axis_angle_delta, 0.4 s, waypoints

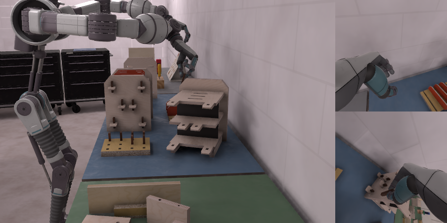R 756 -332 292, -26 -44 -86, 93 -36 -10, 0, tips 21 46 153, 24 70 155, 9 56 78. L 812 356 415, -1 -47 -88, -100 2 -1, 42, tips 21 -27 153, 34 -89 154, 9 -89 154. Base. Camera 549 -2011 565, 7 96 -26, 100 -8 -1

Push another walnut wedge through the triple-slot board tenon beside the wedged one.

right position: 3.1 -6.9 0.2; rotation: -0.06 0.60 -0.80 5.4; thumb: 0.2 1.4 -0.4; index: 0.2 -1.4 -0.5
left position: 0.0 0.0 0.0; rotation: -0.68 -0.72 -0.09 0.1; gripper: 4.1; thumb: 0.0 0.0 0.0; index: 0.0 0.0 0.0; middle: 0.0 0.0 0.1
base: 0.0 0.0 0.0
